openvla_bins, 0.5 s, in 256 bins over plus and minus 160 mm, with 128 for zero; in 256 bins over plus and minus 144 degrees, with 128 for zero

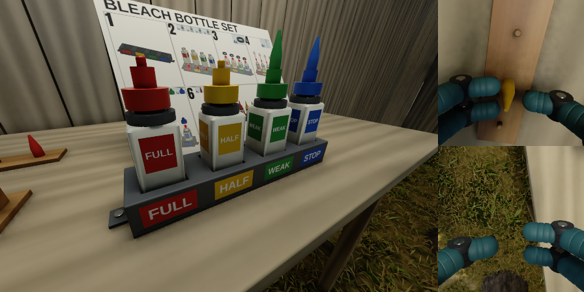R 319 -96 144, -1 91 42, -34 -40 85, 20, tips 0 -19 129, 12 18 131, -12 18 131. L -425 23 239, 0 91 41, 58 33 -74, 18, tips 0 18 129, 12 -17 130, -12 -17 130. Base. Head 0 25. Camera 147, 0 -91 -42

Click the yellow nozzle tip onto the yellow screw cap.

128 128 128 128 128 128 41 128 128 128 128 128 128 128 128 128 128 136 132 128 128 128 7 128 124 128 128 133 128 128 133 128 128 128 128 128 128
